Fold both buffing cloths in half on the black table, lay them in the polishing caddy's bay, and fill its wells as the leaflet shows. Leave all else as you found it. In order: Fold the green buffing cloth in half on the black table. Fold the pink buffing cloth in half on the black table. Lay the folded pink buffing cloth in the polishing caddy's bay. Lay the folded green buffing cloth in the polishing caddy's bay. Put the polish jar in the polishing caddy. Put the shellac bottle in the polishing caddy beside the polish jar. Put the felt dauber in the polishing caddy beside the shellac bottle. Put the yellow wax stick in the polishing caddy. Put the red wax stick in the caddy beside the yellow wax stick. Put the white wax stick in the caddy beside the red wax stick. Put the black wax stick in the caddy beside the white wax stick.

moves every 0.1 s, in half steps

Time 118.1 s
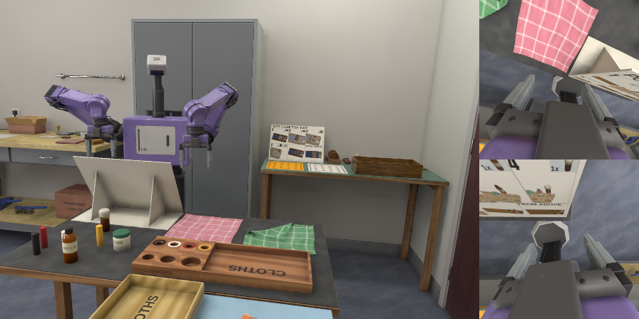C512 R351577609500600500400500497094e283516658 L458579574500600500400500498094e487506652

hold
R500496500 L500496500
R500486500e500486500 L500486500e500486500
R500472500e500472500 L500472500e500472500
R500456500e500456500 L500456500e500456500
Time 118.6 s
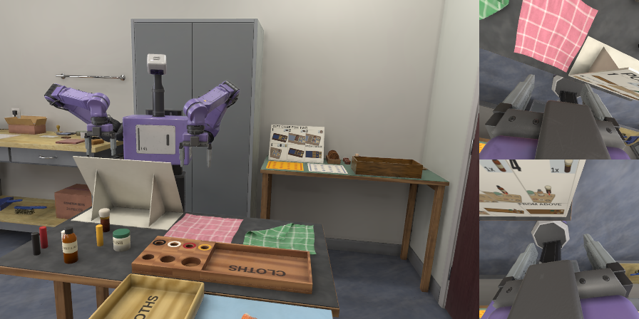C512 R351575609500600500400500497094e283514658 L458577574500600500400500498094e487504652

R501444502e501448502 L501444502e498448501
R501438502e502444503 L500438500e500446503
R500442500e501446502 L500442500e498448501
R500446500e500448500 L500446500e500450500
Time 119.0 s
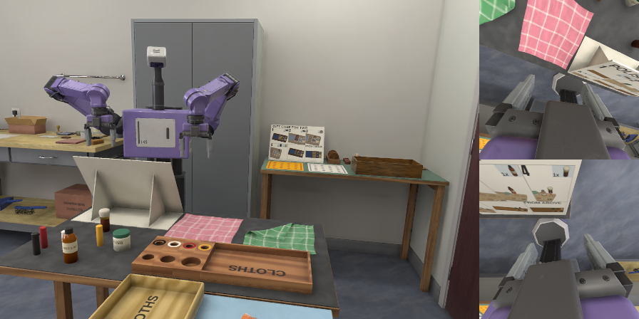C512 R352566610500600500400500497094e284505659 L458568574500600500400500498094e486495652

R500450500e500450500 L500450500e500448500
R500450500e500450500 L500450500e500448500
R500450500e500450500 L500450500e500450500
R498450501e500450500 L500450500e500450500
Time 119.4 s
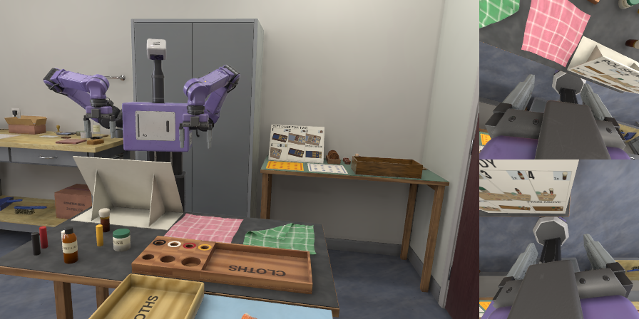C512 R352557609500600500400500497094e284496659 L458559574500600500400500498094e486486652

R500450500e500450500 L500450500e500450500
R500450500e500450500 L500450500e500450500
R500450500e500450500 L500450500e500450500
R500450500e500450500 L500450500e500450500
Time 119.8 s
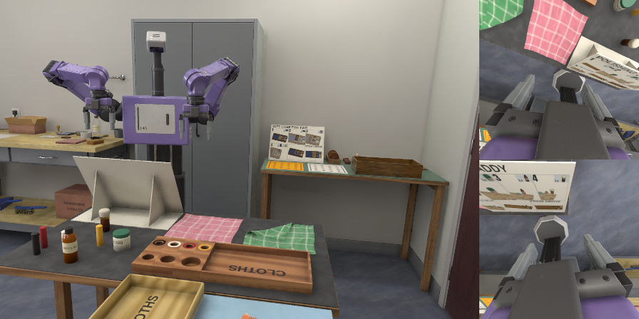C512 R352547609500600500400500497094e284487659 L458549574500600500400500498094e486477652

R500456500e499452498 L501456502e502450499
R500468500e498458497 L500468503e503456498
hold
R500494500 L500494500
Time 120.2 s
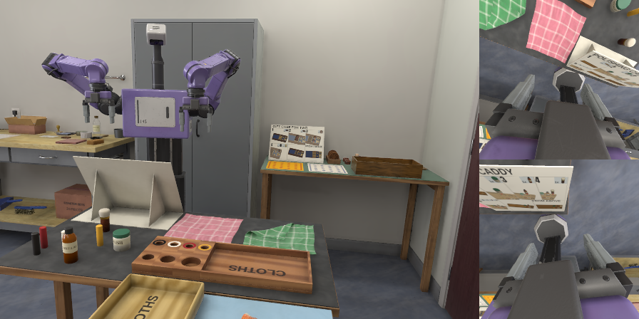C512 R351541609500600500400500497094e283479658 L458543575500600500400500498094e487470652

hold
hold
hold
hold
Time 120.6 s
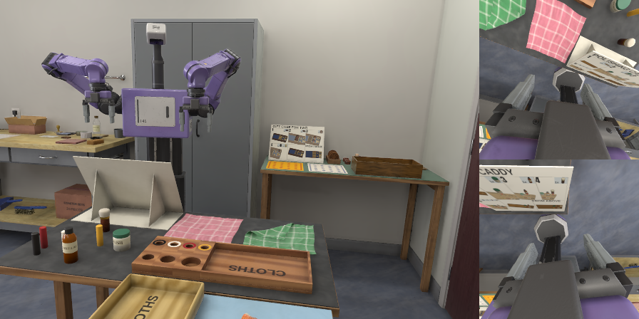C512 R352541609500600500400500497094e283479658 L459543574500600500400500498094e487470652

B500500502
B500500509
B500500520
B500500531
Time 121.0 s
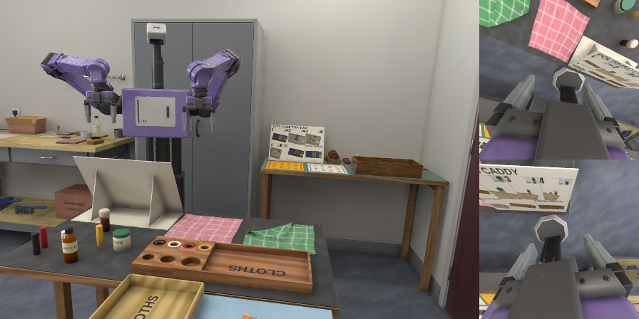C512 R354541608500600500400500495094e285479655 L461542576500600500400500495094e488470654

B500500540
L504500502 B500500549
R503500500 L504500502 B500500557
R503500500 B500500565
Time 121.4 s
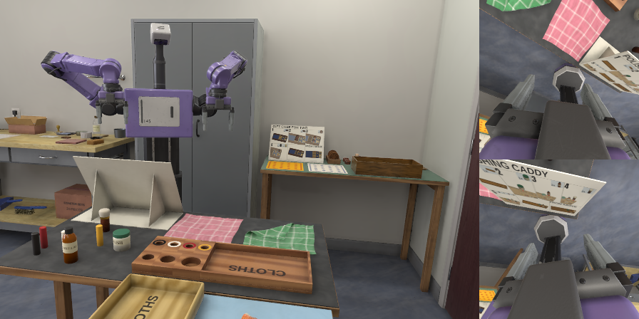C512 R368541604500600500402500481094e293479641 L479543587500600500402500481094e494470667

B500500571
B500500576
B500500579
R501498502 B500500581
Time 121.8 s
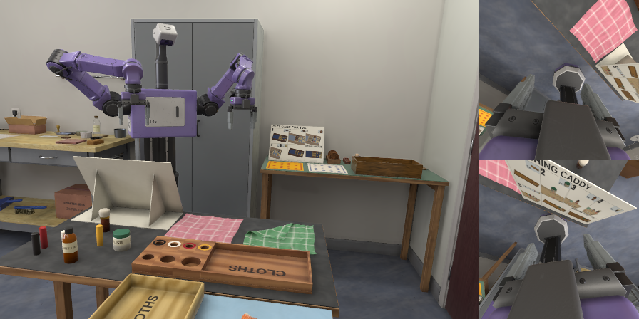C512 R391541600500600500408500460094e310479620 L504543608500600500408500460094e501470690

B500500583
L500498503 B500500583
B500500581
B500500578
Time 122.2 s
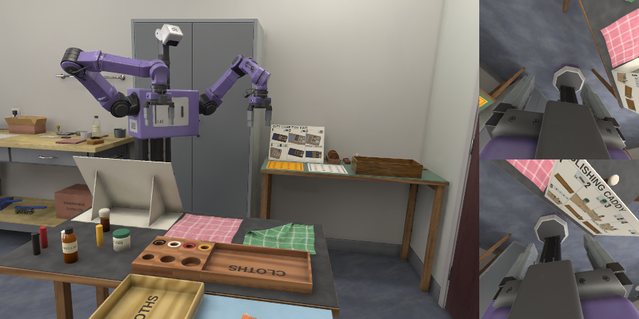C512 R417541603500600500420500439094e333479602 L524542637500600500420500440094e501470716

B500500573
L499500498 B500500568
B500500561
B500500554
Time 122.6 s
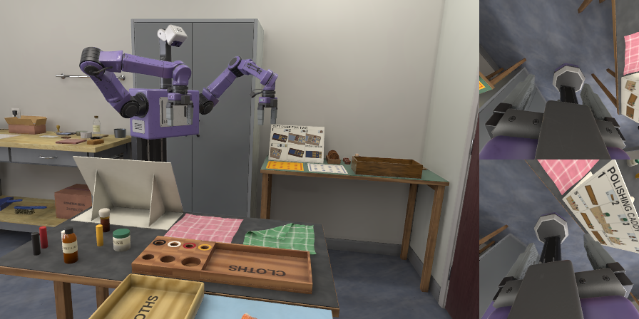C512 R439541610500600500436500423094e355479592 L536543668500600500436500423094e497470738

B500500545
B500500535
R496500498 L498498497 B500500525
B500500515
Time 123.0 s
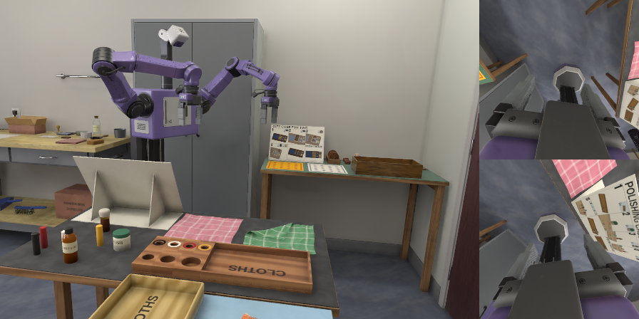C512 R448541615500600500444500417094e368479588 L539543682500600500443500418094e493470749

B501500506
L498500497 B505500501
B512500499
B521500499
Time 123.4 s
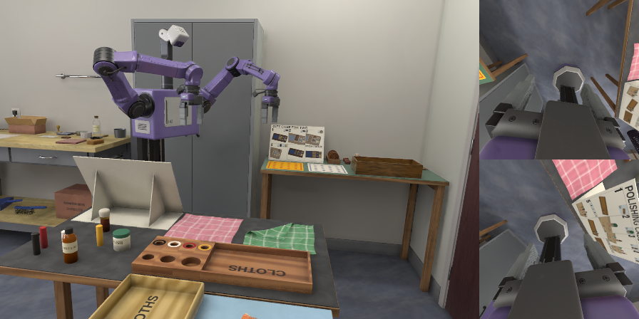C512 R450540614501600500444500417094e371479587 L541542680500600500444500417094e494470748

B529500499
B537500500
B544500500
B550500500
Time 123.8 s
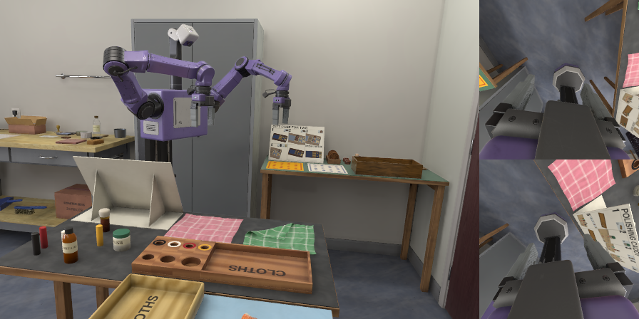C512 R464540604500600500444500417094e383479578 L555542671500600500444500417094e507470740

B556500500
B561500500
B565500500
B568500500
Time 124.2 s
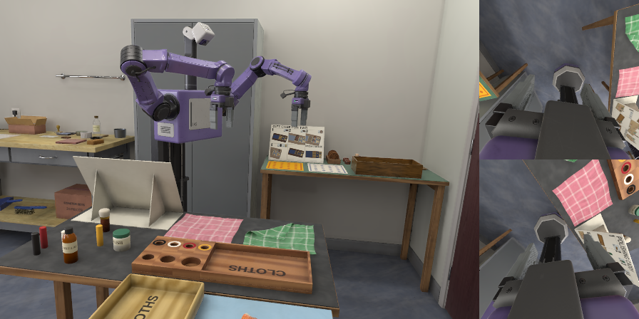C512 R486541590500600500444500417094e404479564 L577542656500600500444500417094e528470726

B571500501
B573500501
B574500500
B573500500
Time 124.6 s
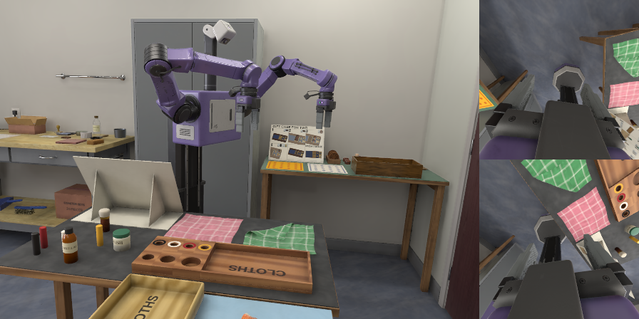C512 R512541572500600500444500417094e429479547 L602543639500600500444500417094e553470709

B572500500
B569500500
B566500500
B562500500
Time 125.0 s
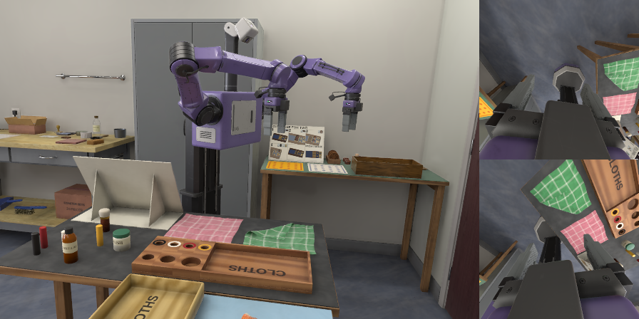C512 R536541556500600500444500417094e454479531 L627543622500600500444500417094e577470692

B558500500
B552500500
B546500500
B539500500
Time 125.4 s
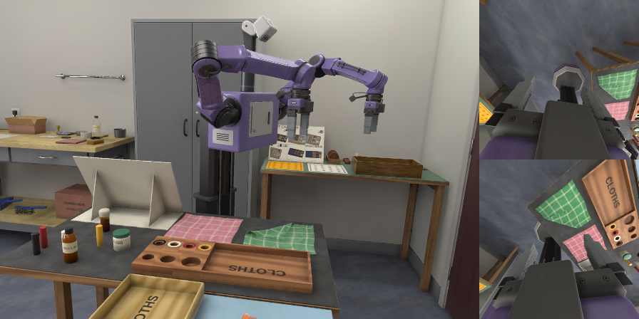C512 R554541544500600500444500417094e472479518 L645543610500600500444500417094e596470679

B532500500
B524500500
B516500500
B508500500
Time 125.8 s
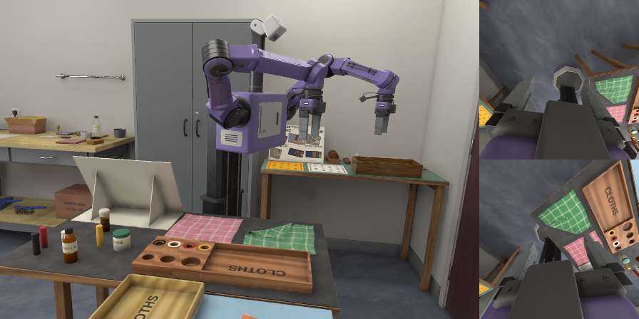C512 R562541538500600500444500417094e482479512 L652543605500600500444500417094e605470673

B502500498
B500500491
B500500481
B500500472
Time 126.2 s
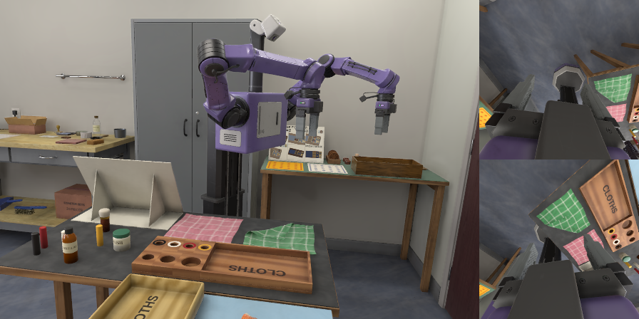C512 R559540538500600500442500419094e479479512 L651542602500600500442500419094e606470671

R501502494 L501500494 B500500463
L501500494 B500500455
R496500498 B500500448
B500500442
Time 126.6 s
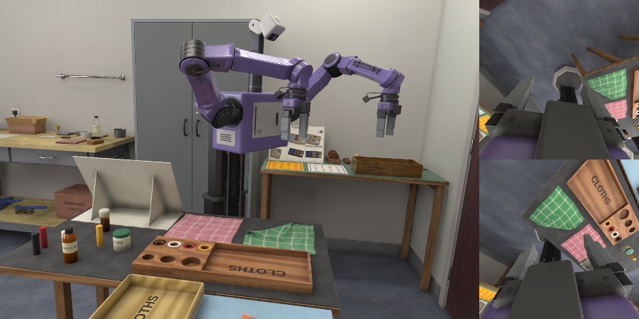C512 R545541530500600500431500428094e464479516 L646543581500600500431500428094e611470657

L497498500 B500500435
B500500430
B500500425
L499500498 B500500421
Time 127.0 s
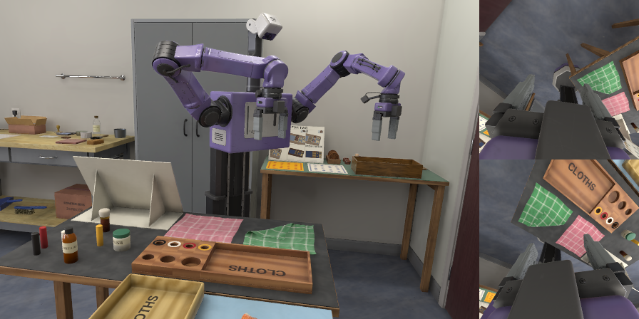C512 R523541525500600500417500444094e442479527 L632543552500600500417500444094e614470636

B500500418
B500500416
B500500415
B500500415
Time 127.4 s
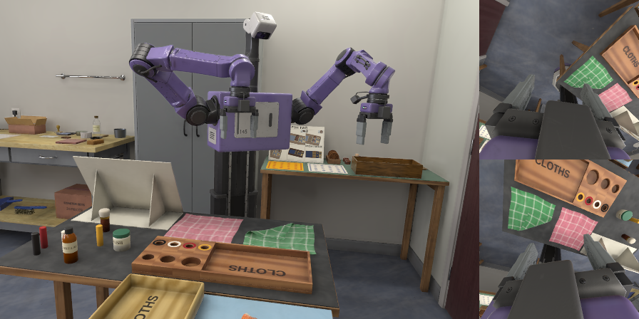C512 R500541524500600500407500463094e419479546 L613542527500600500407500463094e612470609

R498500501 B500500416
B500500418
B500500421
B500500425
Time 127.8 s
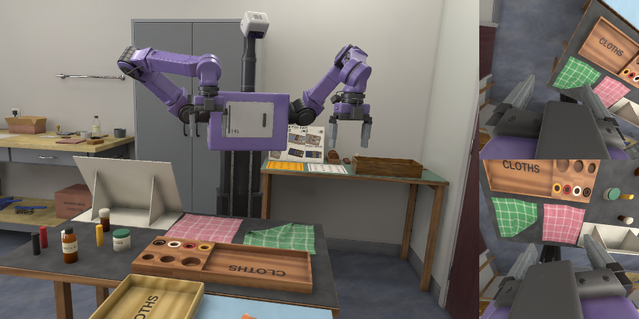C512 R472541530500600500401500489094e402480570 L581543503500600500401500489094e604470585

R501498502 B500500429
B500500435
L501500502 B500500441
B500500448
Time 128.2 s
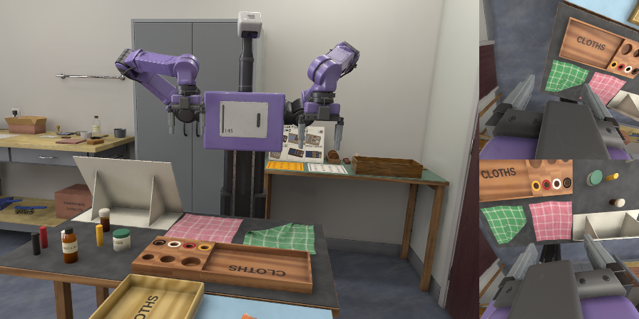C512 R454541538500600500400500508094e392479592 L556542491500600500400500508094e594470567

B500500455
R502500499 L503500500 B500500464
B500500472
B500500481
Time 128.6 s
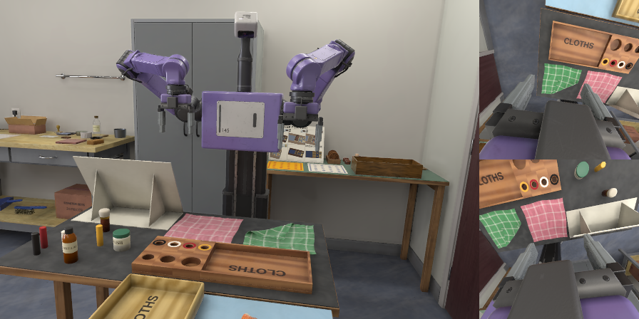C512 R445541544500600500402500518094e389479605 L542542487500600500402500518094e586470558

R504500499 L503500500 B500500490
L504500502
hold
L503500500
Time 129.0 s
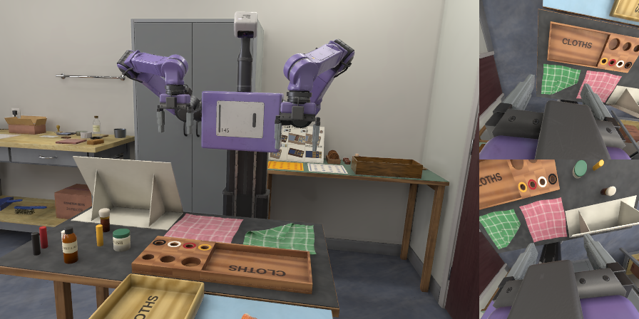C512 R445541544500600500402500519094e388479607 L541543487500600500402500519094e585470556

hold
hold
hold
R515518497500500500460 L505518506500500500460
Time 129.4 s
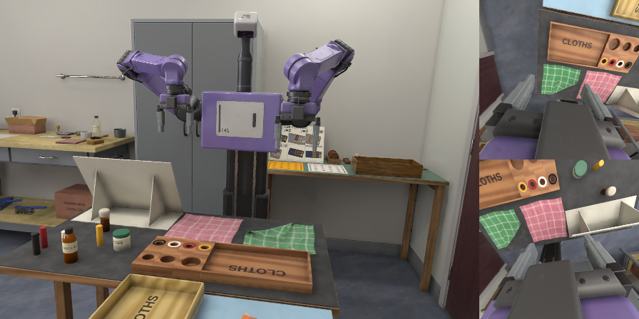C512 R444541544500600500402500519093e388479607 L541543487500600500402500519089e585470556

R532538489500500500460 L511538512500500500460
R553562481500500500460 L517560517500498500466
R568578475e537498428 L520574520
R577590473e546502414 L523586525500498500500
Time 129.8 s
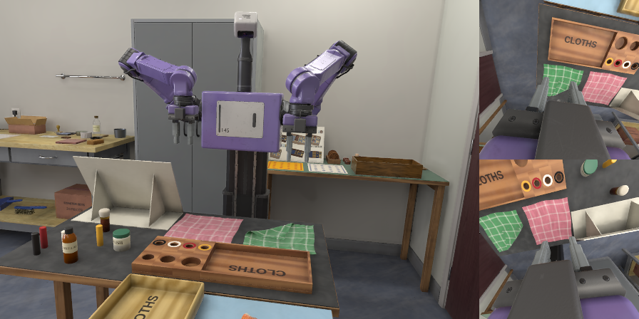C512 R452550542500600500402500519040e393478599 L544551490500600500402500518040e588471556

R581596472500498500500e554508408 L525592527500498500500
R581598472e560514406 L524594529500498500500
R581598472e567520409 L524596529500498500500
R581596472e569528412 L525598531500498500500
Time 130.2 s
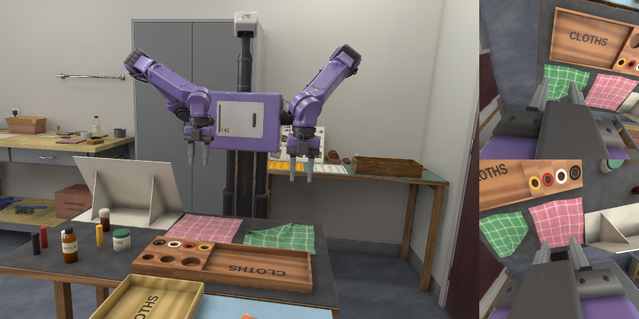C512 R468569536499600501402499518040e403480582 L548570495500600500401500517040e591474555

R583596471e574534415 L525598531500498500500
R583598471e578542420 L524598529
R583598471e581548425 L526596528500498500500
R583598471499498498500e583556431 L526596528500498500500
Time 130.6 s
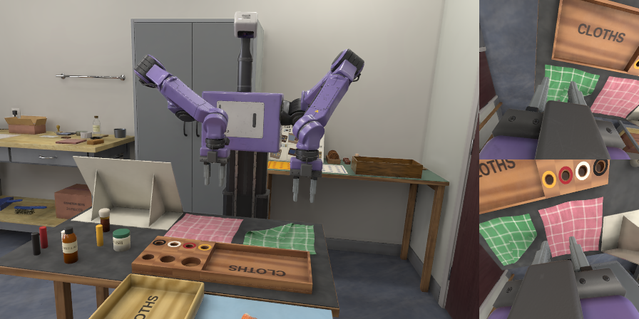C512 R482586531499600501402499518040e417487567 L553587500500600500401500516040e593478551

R582598470e584562438 L526596528500496500500
R580598471e584568446 L525598531
R580598471e587574453 L525596531
R581596472e586578462 L524594529500498500500
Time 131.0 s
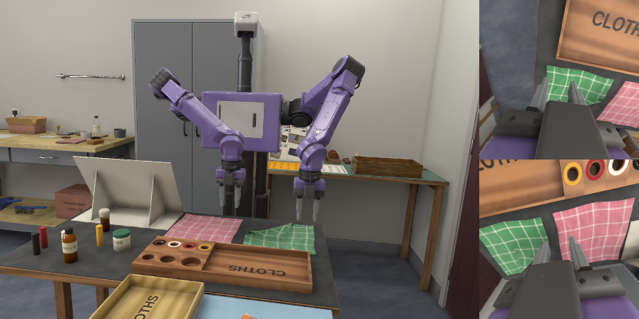C512 R494601527499600501402499518040e433498557 L557602505500600500401500514040e592484546

R583596471e587582470 L523592528
R579592472497498500500e583588478 L522586526500496500500
R573588474e576584489 L519578523
R557572480e561574495 L516564518
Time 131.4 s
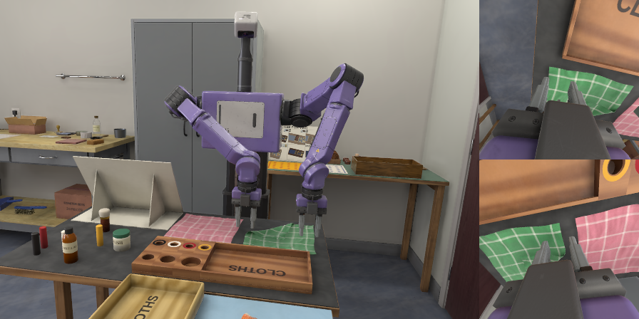C512 R510619522499600501401499517040e447514552 L561620510500600501401500512040e589491541

R541556485 L511550514
R522532489 L506530508
R508514494
hold
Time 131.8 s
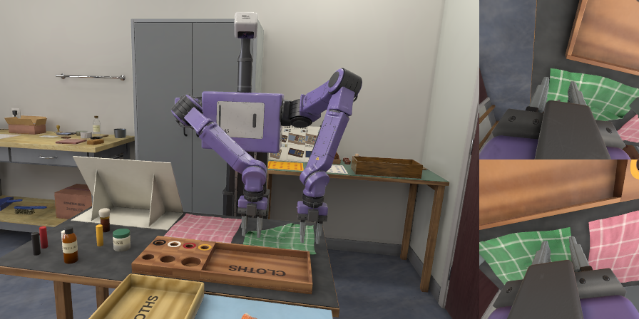C512 R514625520499600500401499517040e454521552 L562625511500600500401500512040e588495538

R500500500499500498500
hold
R500500500
hold
R500502500 L498502501
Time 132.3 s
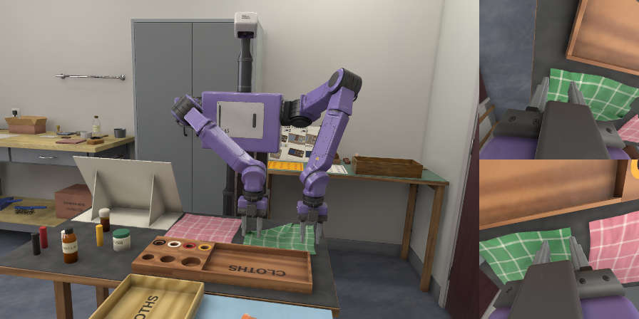C512 R514625520500600500401500517040e453521552 L562625511500600500401500512040e588495538

R497516500 L497516500498502501500
R497532500 L494532499498506501500
R496544498 L494542499500508500500
R498546497 L492544499500508500500e489536481
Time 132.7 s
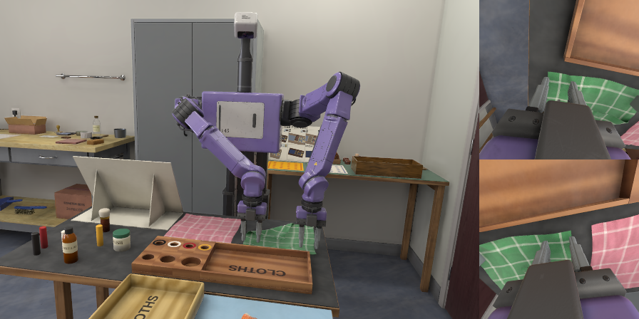C512 R513630520500600500401500517040e454524553 L562630511500600500401500516040e586498536

R496540498 L494540499
R500530500 L496532501
R500518503 L498518501
hold
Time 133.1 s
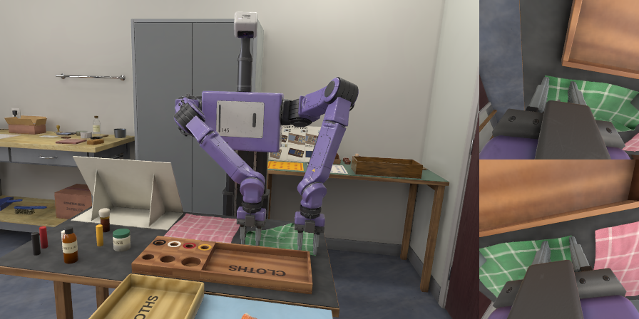C512 R513634520500600500401500517040e456528553 L561634511500600500401500517040e584502534

hold
hold
hold
R500508500500500500490 L500508500500500500490
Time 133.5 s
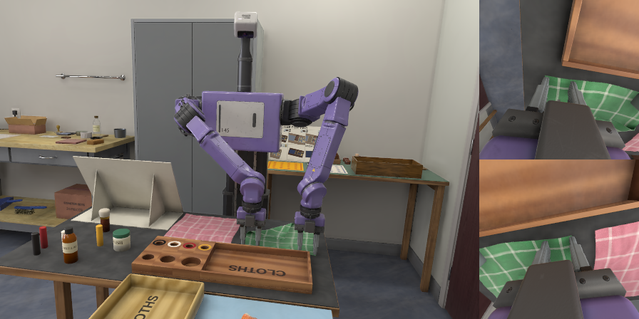C512 R513634520500600499401500517040e456528553 L561634511500600500401500517040e584502534

R501508502500500500490 L499508498500500500490
R503508500502500499490 L497508500500500500490
R504508499502500499490 L497508500501500502490
R507508500503500500490 L497508500503500500490
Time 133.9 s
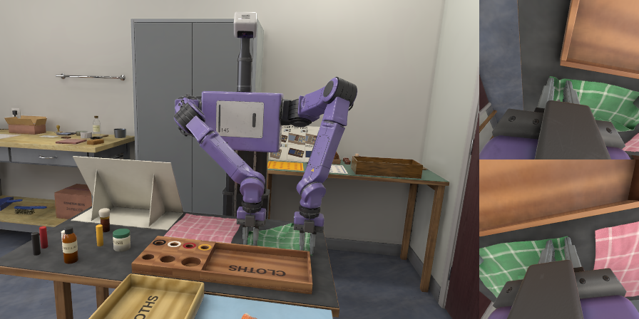C512 R513634520500600500401500516022e456528553 L560634511500600499402500517015e584502534

R507508500500500500490e496516501 L497508500
R507508500500500500490e496516501 L497508500500500500493
R504508499500502500494e496514501 L496508501500500500500
R504508499502500499494 L497508500
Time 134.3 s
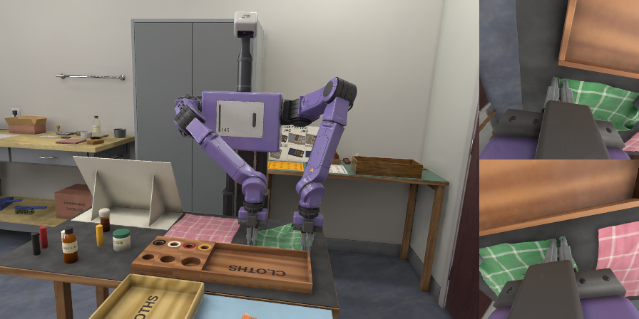C512 R515634520500600499401500517008e456530553 L560634511500600499402500517008e583502534

R502508499 L497508500
R502506499 L496506501
R502502499501500502500 L497502500
R502498499 L497498500
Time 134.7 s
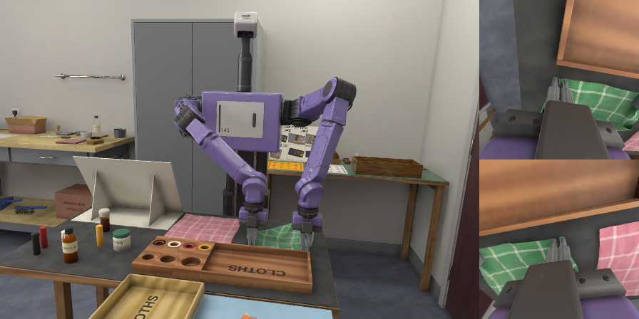C512 R515634520500600500401500517005e456530553 L559634511500600500402500517006e583502534

L500496500500500500495
R500498500500500500495
hold
hold
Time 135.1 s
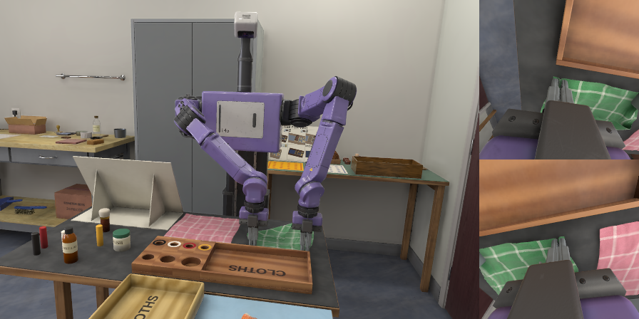C512 R515634519500600500401500517002e456530553 L559634511500600500402500517006e582502534

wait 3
R497500500
hold
hold
R499476498 L503476498
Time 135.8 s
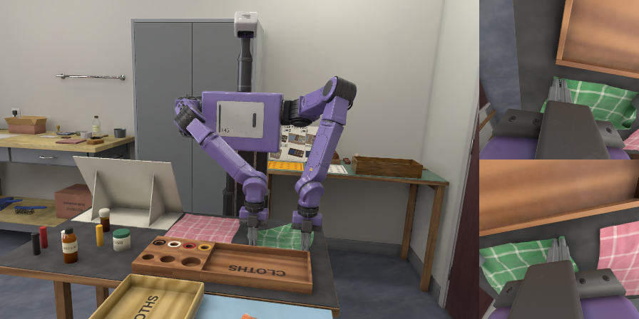C512 R515634519500600500401500517002e456530553 L559634511500600500401500517002e583502534

R501448494 L505450494
R507416482 L510418483
R513398471e494450499 L515398474e559446546
R517382463e498452501 L518382467e565444554
